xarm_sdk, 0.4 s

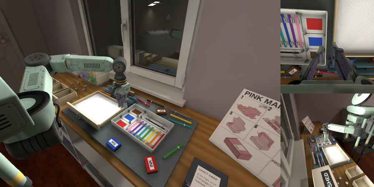R 632 58 96, 0 0 -100, 1 100 0, 22. Base. Camera 207 -396 563, 67 51 -54, 61 -79 0
arm.set_servo_cartesian([632.2, 58.2, 95.5, 179.9, 0.0, 179.6])
arm.set_gripper_position(156)
base.move(0.0, 0.0, 0.0)

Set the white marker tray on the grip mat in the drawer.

arm.set_servo_cartesian([631.0, 52.4, 95.6, 180.3, 0.0, 177.7])
base.move(-0.1, 0.0, 0.0)
